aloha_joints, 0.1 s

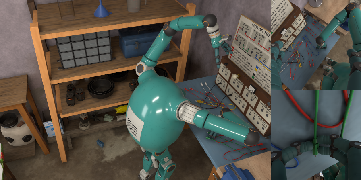R joints 63 79 -78 129 84 -66 -149, 287 -244 1, -15 14 -98, -85 -53 6, 6, tips 0 -13 129, 12 10 130, -12 11 130. L joints 158 31 -75 65 -46 85 -79, 283 -174 612, 26 -46 -85, -93 -34 -11, 126, tips 0 75 145, 12 -74 147, -12 -74 147. Torso joints 478. Base. Camera -734 -849 1350, 40 64 -66, 85 -53 0
[2.766, 0.550, -1.315, 1.142, -0.807, 1.477, -1.379, 1.00, 0.000, 0.075, 0.145, 0.012, -0.074, 0.147, -0.012, -0.074, 0.147, 1.106, 1.379, -1.353, 2.246, 1.462, -1.152, -2.593, 0.05, 0.000, -0.013, 0.129, 0.012, 0.010, 0.130, -0.012, 0.011, 0.130, 0.478, 0.000, 0.000, 0.000]

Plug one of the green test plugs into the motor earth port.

[2.766, 0.549, -1.315, 1.142, -0.807, 1.477, -1.379, 1.00, 0.000, 0.075, 0.145, 0.012, -0.074, 0.147, -0.012, -0.074, 0.147, 1.105, 1.379, -1.353, 2.246, 1.462, -1.152, -2.594, 0.00, 0.000, 0.002, 0.119, 0.012, -0.001, 0.123, -0.012, -0.002, 0.123, 0.478, 0.000, 0.000, 0.000]
